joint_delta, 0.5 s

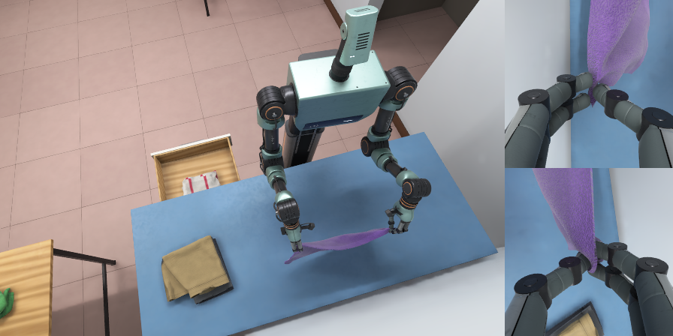R joints 11 1 116 9 -100 6, 537 -208 1116, 44 14 -89, 90 -7 43, 0, tips 0 -5 146, 12 7 146, -12 5 146. L joints 11 -1 116 7 -101 5, 535 202 1116, 44 -14 -89, -90 -7 -43, 0, tips 0 13 145, 12 -3 147, -12 -5 146. Torso joints 919. Base. Camera 682 -376 2301, -40 3 -91, 16 99 -4

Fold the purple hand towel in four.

R495500493500511498500t500528482i500479489m500479489 L494502493503514499500t500473485i500524486m500522488 T518 B500500500
